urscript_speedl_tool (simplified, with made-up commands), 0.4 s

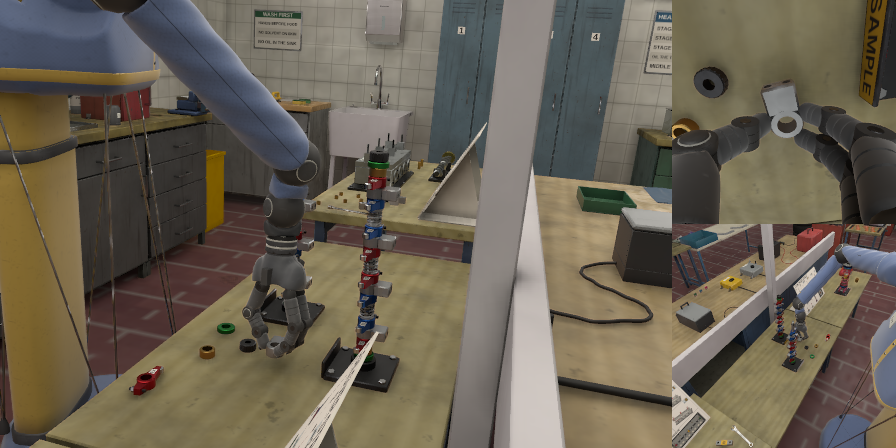R -89 548 1060, -3 99 -14, 87 -4 -50, 24, tips 0 -23 176, 15 24 178, -15 22 177. Base. Camera 602, 2 28 96, 100 -6 0

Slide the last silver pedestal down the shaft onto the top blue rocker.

speedl(in_tool([0.005, -0.010, -0.179, -0.20, 0.07, -1.41]), a=5)
rq_move(240)
set_thumb([0.000, 0.007, -0.002])
set_index([0.000, -0.005, -0.002])
set_middle([0.000, -0.006, -0.001])
set_base([0.000, 0.000, 0.000])
